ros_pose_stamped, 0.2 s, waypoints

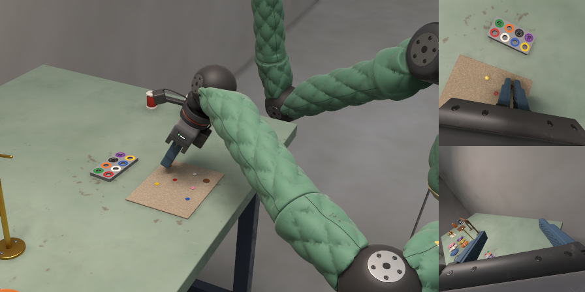R 540 -685 367, 98 -9 -18, -12 -98 -16, 110. L 720 -327 32, 34 -29 -89, -66 -76 0, 8. Camera 1100 671 683, -39 -78 -50, -90 42 5
right_pose: {position: {x: 0.5403, y: -0.6855, z: 0.3669}, orientation: {x: -0.763, y: 0.099, z: -0.638, w: 0.023}}
right_gripper: {position: 0.1100}
left_pose: {position: {x: 0.7197, y: -0.3272, z: 0.0325}, orientation: {x: 0.911, y: -0.341, z: 0.217, w: 0.080}}
left_gripper: {position: 0.0076}

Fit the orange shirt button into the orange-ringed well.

right_pose: {position: {x: 0.5399, y: -0.6856, z: 0.3670}, orientation: {x: -0.763, y: 0.098, z: -0.639, w: 0.022}}
left_pose: {position: {x: 0.7926, y: -0.3659, z: 0.0491}, orientation: {x: 0.911, y: -0.341, z: 0.217, w: 0.080}}
left_gripper: {position: 0.0083}
